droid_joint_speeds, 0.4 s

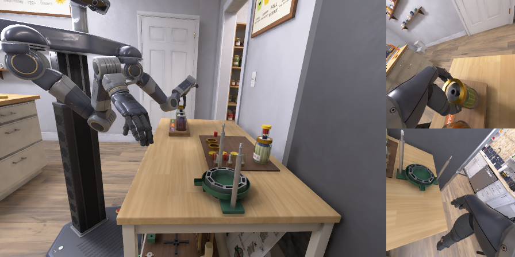R joints -62 47 50 112 -41 -98 -13, 475 -77 209, 0 0 -100, 100 0 0, 96, tips 15 -12 123, 21 106 124, 4 106 125, -13 107 122, -28 104 102. L joints 73 54 21 64 -56 -102 65, 20 730 159, 0 0 -100, 99 -16 0, 64, tips 15 -6 125, 24 -85 125, 6 -84 125, -10 -43 56, -22 -42 51. Torso joints 593. Base. Camera 927 -436 406, -53 80 -28, 82 56 5

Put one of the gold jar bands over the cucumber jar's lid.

[0.00, 0.00, 0.00, 0.00, 0.00, 0.00, 0.00, 0.00, 0.000, 0.000, 0.000, 0.000, 0.000, 0.000, 0.000, 0.000, 0.000, 0.000, 0.000, 0.000, 0.000, 0.000, 0.000, 0.00, -0.05, 0.01, 0.00, 0.01, 0.04, 0.02, 0.49, 0.000, 0.000, 0.000, 0.000, 0.000, 0.000, 0.000, 0.000, 0.000, 0.000, 0.000, 0.000, 0.000, 0.000, 0.000, 0.000, 0.000, 0.000, 0.000]
